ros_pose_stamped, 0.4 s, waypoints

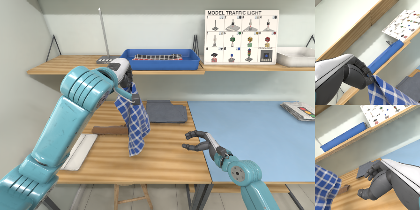R 539 -121 982, 36 86 -36, 92 -39 0, 40, tips 15 20 125, 21 74 125, 4 74 125. L 586 101 1225, 65 -6 -76, -76 7 -65, 0, tips 16 -41 123, 21 -54 125, 4 -56 124. Base. Head 0 34. Camera 140 0 1433, 83 0 -56, 0 -100 0
right_pose: {position: {x: 0.5385, y: -0.1214, z: 0.9817}, orientation: {x: -0.686, y: -0.458, z: -0.471, w: 0.312}}
right_gripper: {position: 0.0397}
right_thumb: {thumb_x: 0.0155, thumb_y: 0.0196, thumb_z: 0.1248}
right_index: {index_x: 0.0213, index_y: 0.0741, index_z: 0.1253}
right_middle: {middle_x: 0.0041, middle_y: 0.0743, middle_z: 0.1251}
left_pose: {position: {x: 0.5861, y: 0.1010, z: 1.2245}, orientation: {x: -0.633, y: 0.692, z: -0.257, w: 0.235}}
left_gripper: {position: 0.0000}
left_thumb: {thumb_x: 0.0158, thumb_y: -0.0406, thumb_z: 0.1232}
left_index: {index_x: 0.0213, index_y: -0.0544, index_z: 0.1249}
left_middle: {middle_x: 0.0044, middle_y: -0.0559, middle_z: 0.1240}
base: {forward: 0.0000, left: 0.0000, turn_left: 0.000}
head: {pan: 0.001, tilt: 0.600}

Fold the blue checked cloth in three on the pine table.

right_pose: {position: {x: 0.5388, y: -0.1214, z: 0.9819}, orientation: {x: -0.688, y: -0.462, z: -0.468, w: 0.308}}
right_gripper: {position: 0.0395}
right_thumb: {thumb_x: 0.0156, thumb_y: 0.0196, thumb_z: 0.1248}
right_index: {index_x: 0.0213, index_y: 0.0745, index_z: 0.1250}
right_middle: {middle_x: 0.0041, middle_y: 0.0739, middle_z: 0.1249}
left_pose: {position: {x: 0.5859, y: 0.1013, z: 1.2247}, orientation: {x: -0.633, y: 0.691, z: -0.256, w: 0.235}}
left_thumb: {thumb_x: 0.0163, thumb_y: -0.0471, thumb_z: 0.1210}
left_index: {index_x: 0.0205, index_y: -0.0490, index_z: 0.1228}
left_middle: {middle_x: 0.0045, middle_y: -0.0556, middle_z: 0.1242}
base: {forward: 0.0006, left: 0.0000, turn_left: 0.000}
head: {pan: 0.003, tilt: 0.600}
